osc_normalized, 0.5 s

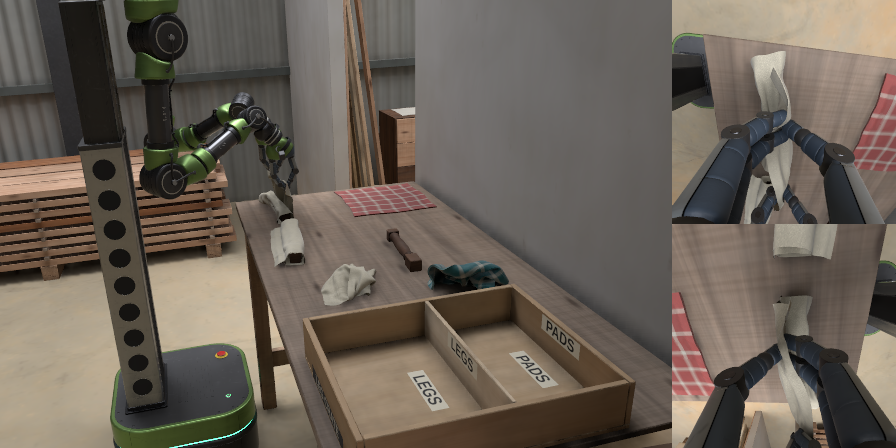R 413 -74 117, 8 0 -100, -100 0 -8, 0, tips 0 -7 146, 12 5 148, -12 3 148. L 401 66 134, 9 -1 -100, 100 0 9, 0, tips 0 7 146, 12 -3 148, -12 -1 147. Base. Camera 104 -1969 685, 23 91 -35, 97 -26 -4

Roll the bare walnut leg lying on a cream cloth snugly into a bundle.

[-0.132, 0.005, -0.063, -0.001, -0.157, -0.001, 1.00, 0.000, 0.000, 0.000, 0.000, 0.000, 0.000, 0.000, 0.000, 0.000, -0.174, -0.009, -0.068, -0.024, -0.160, 0.001, 1.00, 0.000, 0.000, 0.000, 0.000, 0.000, 0.000, 0.000, 0.000, 0.000, 0.000, 0.000, 0.000]
